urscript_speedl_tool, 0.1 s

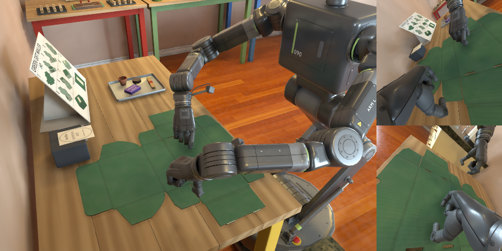R -1 670 816, 0 100 0, 9 0 -100, 29, tips 16 16 107, 16 78 108, 6 44 75, -10 40 66, -21 39 60. L -10 613 556, -6 100 6, 71 9 -70, 30, tips 16 -16 107, 16 -77 108, 6 -43 74, -10 -40 66, -21 -39 60. Base. Camera 1463, 0 59 81, 100 1 0

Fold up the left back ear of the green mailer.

speedl(in_tool([0.010, -0.001, 0.046, 0.00, 0.00, 0.00]), a=5) # right
rq_move(177) # right
set_thumb([0.000, 0.000, 0.000]) # right
set_index([0.000, 0.000, 0.000]) # right
set_middle([0.000, 0.000, 0.000]) # right
set_ring([0.000, 0.000, 0.000]) # right
set_little([0.000, 0.000, 0.000]) # right
speedl(in_tool([0.001, 0.005, -0.002, 0.00, 0.00, 0.00]), a=5) # left
rq_move(177) # left
set_thumb([0.000, 0.000, 0.000]) # left
set_index([0.000, 0.000, 0.000]) # left
set_middle([0.000, 0.000, 0.000]) # left
set_ring([0.000, 0.000, 0.000]) # left
set_little([0.000, 0.000, 0.000]) # left
set_base([0.000, 0.000, 0.00])
